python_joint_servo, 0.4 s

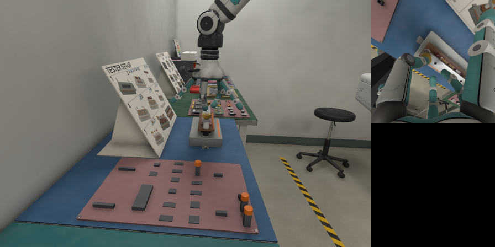R joints 2 32 103 0 45 84, 592 -16 127, -1 0 -100, 6 -100 0, 37, tips 0 -27 147, 111 -36 131, 15 21 146, -16 21 146, -112 -37 129. Torso joints 694. Camera 358 720 322, 37 -87 -32, -92 -40 2
arm.servo_j([0.034, 0.552, 1.803, 0.004, 0.791, 1.475])
arm.gripper.move(0.037)
arm.move_thumb(0.000, -0.027, 0.147)
arm.move_index(0.111, -0.036, 0.131)
arm.move_middle(0.015, 0.021, 0.146)
arm.move_ring(-0.016, 0.021, 0.146)
arm.move_little(-0.112, -0.037, 0.129)
torso.move(0.694)

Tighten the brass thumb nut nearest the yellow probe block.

arm.servo_j([0.158, 0.603, 1.700, 0.008, 0.838, 0.653])
arm.move_thumb(0.000, -0.027, 0.146)
arm.move_index(0.114, -0.037, 0.128)
arm.move_ring(-0.016, 0.022, 0.146)
arm.move_little(-0.113, -0.037, 0.130)
